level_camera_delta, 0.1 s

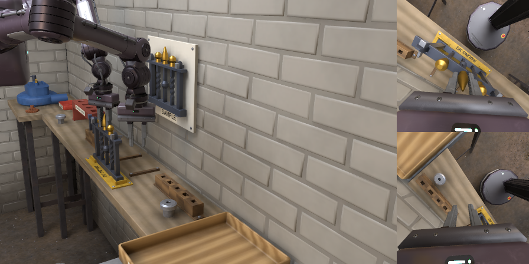R -179 418 1154, -1 100 1, -100 -1 -3, 26. L -340 445 1417, 0 100 -1, -89 1 45, 24. Base. Camera 1458, 1 31 95, 100 -3 0

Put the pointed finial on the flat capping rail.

R500500500500500500500 L500502500500552499476 B500500500
